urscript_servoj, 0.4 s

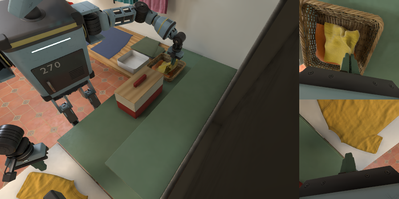R joints 107 59 -103 113 -101 78 -102, 454 -305 169, 13 -5 -99, -38 -93 -1, 0. L joints 103 87 -112 73 -83 73 -97, 322 681 95, -9 -2 -100, 99 14 -9, 3. Torso joints 487. Base. Camera 872 -122 817, -44 45 -78, 70 71 1
servoj([1.8729, 1.0319, -1.7937, 1.9723, -1.7567, 1.3553, -1.7853]) # right
rq_move(255) # right
servoj([1.7975, 1.5198, -1.9526, 1.2800, -1.4499, 1.2712, -1.6947]) # left
rq_move(247) # left
set_torso([0.487])
set_base([0.000, 0.000, 0.0000])

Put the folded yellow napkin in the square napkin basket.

servoj([1.7436, 1.4432, -1.9714, 1.1858, -1.3946, 1.2218, -1.7256]) # left
rq_move(244) # left
set_base([0.000, 0.000, -0.0003])
